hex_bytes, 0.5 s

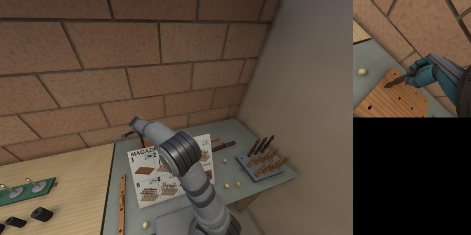R -223 540 516, -1 100 5, -28 -5 96, 7, tips 13 31 104, 20 51 105, 6 49 105. Base. Camera 719, 0 61 79, 100 0 0

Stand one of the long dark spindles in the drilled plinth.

7FF7F6861800800800FFF7EB7F880E800800800800800800800800800
